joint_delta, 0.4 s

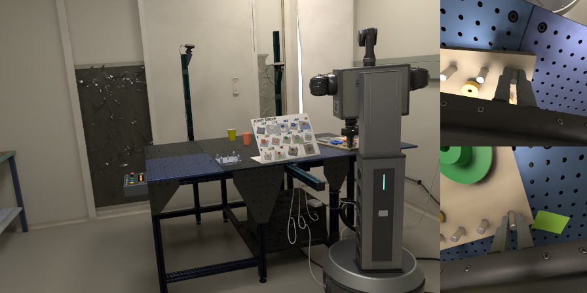R joints 87 28 -117 84 -59 1 124, 553 -243 36, 0 3 -100, 39 -92 -3, 11. L joints 92 -9 -127 96 -55 0 -145, 417 10 33, -2 3 -100, -38 93 4, 11. Torso joints 780. Base. Camera -1973 661 574, 97 9 -20, 8 -99 -7

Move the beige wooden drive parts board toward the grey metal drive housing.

R500513490485490503485489 L495484505469511499491489 B500500500
